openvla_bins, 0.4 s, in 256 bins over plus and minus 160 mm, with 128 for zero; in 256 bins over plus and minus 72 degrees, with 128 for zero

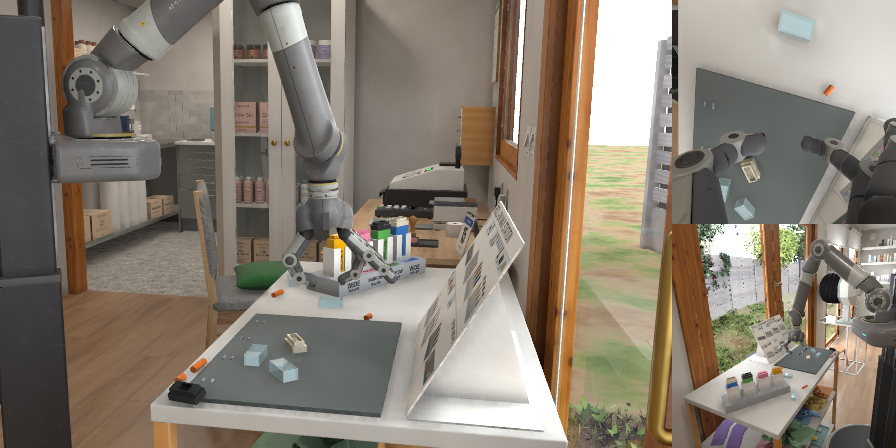R -17 118 1325, 5 98 18, 100 -6 5, 41, tips 0 -33 158, 30 124 157, 0 31 160, -30 125 157. Base. Camera 438, 1 -99 -17

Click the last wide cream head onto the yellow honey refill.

97 165 56 127 115 125 69 128 128 128 128 128 128 128 128 128 128 128 128 128 128 128
